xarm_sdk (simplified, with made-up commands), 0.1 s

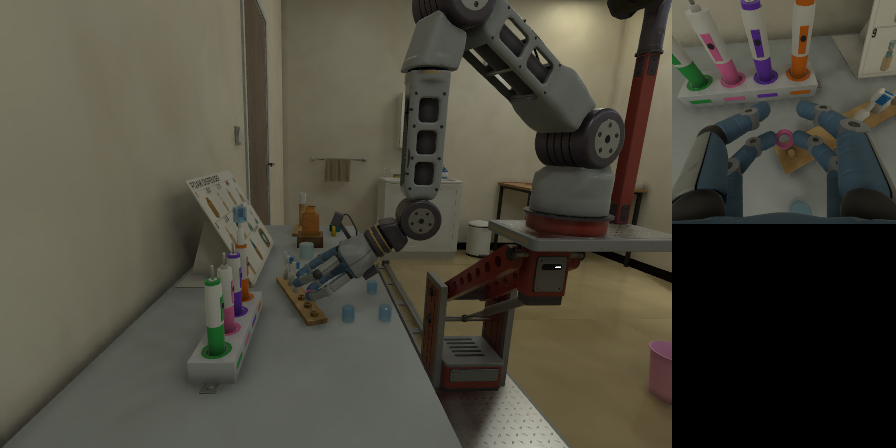R 347 -592 82, -7 -83 -56, -100 9 -1, 27, tips 18 -22 147, 18 21 147, -18 16 145, -18 -16 144. Camera 1013 -575 347, -98 6 -21, 5 100 2
arm.set_servo_cartesian([346.8, -591.7, 81.7, -179.2, -56.0, -95.8])
arm.set_gripper_position(182)
arm.move_thumb(18.4, -21.8, 146.9)
arm.move_index(18.4, 21.3, 146.6)
arm.move_middle(-18.4, 16.1, 145.0)
arm.move_ring(-18.4, -15.7, 144.5)

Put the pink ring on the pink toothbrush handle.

arm.set_servo_cartesian([368.4, -617.1, 120.7, -179.2, -56.0, -94.8])
arm.move_thumb(18.4, -21.9, 146.9)
arm.move_index(18.4, 21.4, 146.5)
arm.move_middle(-18.4, -0.7, 137.4)
arm.move_ring(-18.4, 0.8, 136.9)
